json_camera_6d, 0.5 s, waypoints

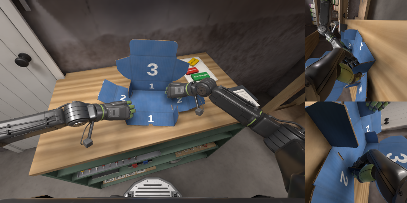R 107 -33 706, -1 5 100, -100 0 -1, 0, tips 14 40 124, 22 52 125, 4 52 124, -13 52 121, -28 50 109. L -124 51 593, 6 -3 100, -100 -1 5, 21, tips 15 -29 124, 21 -65 125, 4 -64 125, -12 -64 122, -28 -66 109. Base. Head 0 52. Camera 560, 0 -62 -79
{"right": {"position": [0.107, -0.033, 0.706], "rotation": [0.003, 0.999, -0.048, -1.000, 0.002, -0.009], "gripper": 0.000, "thumb": [0.014, 0.040, 0.124], "index": [0.022, 0.052, 0.125], "middle": [0.004, 0.052, 0.124], "ring": [-0.013, 0.052, 0.121], "little": [-0.028, 0.050, 0.109]}, "left": {"position": [-0.124, 0.051, 0.593], "rotation": [-0.009, 0.999, 0.034, -0.998, -0.011, 0.055], "gripper": 0.021, "thumb": [0.015, -0.029, 0.124], "index": [0.021, -0.065, 0.125], "middle": [0.004, -0.064, 0.125], "ring": [-0.012, -0.064, 0.122], "little": [-0.028, -0.066, 0.109]}, "base": [0.000, 0.000, 0.000], "head": [-0.001, 0.902]}

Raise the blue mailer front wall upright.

{"right": {"position": [0.109, -0.028, 0.709], "rotation": [0.000, 0.998, -0.062, -1.000, 0.000, -0.006], "gripper": 0.000, "thumb": [0.026, 0.073, 0.106], "index": [0.019, 0.033, 0.115], "middle": [0.005, 0.047, 0.122], "ring": [-0.012, 0.048, 0.120], "little": [-0.029, 0.049, 0.109]}, "left": {"position": [-0.124, 0.061, 0.603], "rotation": [-0.013, 0.993, 0.115, -0.999, -0.019, 0.049], "gripper": 0.013, "thumb": [0.016, -0.034, 0.123], "index": [0.021, -0.062, 0.125], "middle": [0.004, -0.063, 0.125], "ring": [-0.012, -0.061, 0.122], "little": [-0.028, -0.063, 0.109]}, "base": [0.000, 0.000, 0.000], "head": [0.000, 0.900]}
